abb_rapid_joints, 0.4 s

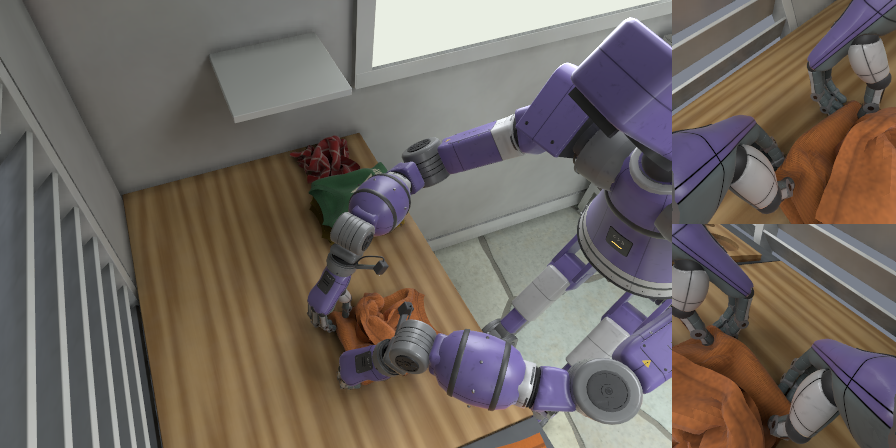R joints 57 42 -31 91 49 -70 21, 553 -245 820, -16 14 -98, 98 10 -15, 24, tips 16 27 124, 21 67 125, 4 65 125, -12 65 121. L joints 91 3 -79 60 57 -57 32, 574 -118 820, -21 -6 -98, -85 50 15, 3, tips 16 -42 120, 19 -61 123, 4 -60 123, -12 -62 121. Torso joints 426. Base. Camera 843 201 1823, -34 -53 -78, -84 54 0
T_ROB_R: MoveAbsJ [57.5,42.4,-31.0,91.4,48.7,-69.8,21.4], vmax, fine, tool0;
T_ROB_R: g_MoveTo 24.0;
T_ROB_R: Set_thumb [15.5,27.1,124.2];
T_ROB_R: Set_index [21.1,66.9,125.1];
T_ROB_R: Set_middle [4.0,65.2,125.3];
T_ROB_R: Set_ring [-12.4,65.2,121.5];
T_ROB_L: MoveAbsJ [91.2,3.1,-79.3,60.4,57.3,-56.5,31.7], vmax, fine, tool0;
T_ROB_L: g_MoveTo 3.2;
T_ROB_L: Set_thumb [16.3,-42.4,120.2];
T_ROB_L: Set_index [19.4,-60.8,123.5];
T_ROB_L: Set_middle [4.0,-60.3,123.2];
T_ROB_L: Set_ring [-12.1,-61.5,121.2];
Set_torso [426.2];
Set_base [0.0,0.0,0.0];

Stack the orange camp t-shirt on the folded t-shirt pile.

T_ROB_R: MoveAbsJ [56.5,43.1,-30.7,92.7,48.7,-69.9,22.0], vmax, fine, tool0;
T_ROB_R: g_MoveTo 12.7;
T_ROB_R: Set_thumb [14.6,31.6,124.2];
T_ROB_R: Set_index [21.2,61.1,125.2];
T_ROB_R: Set_middle [4.0,57.3,125.4];
T_ROB_R: Set_ring [-12.4,57.1,121.5];
T_ROB_L: MoveAbsJ [90.9,4.3,-79.5,62.7,56.7,-57.1,32.9], vmax, fine, tool0;
T_ROB_L: g_MoveTo 0.0;
T_ROB_L: Set_thumb [20.6,-73.1,102.9];
T_ROB_L: Set_index [19.8,-37.6,114.4];
T_ROB_L: Set_middle [4.7,-48.7,119.1];
T_ROB_L: Set_ring [-12.1,-56.0,121.3];
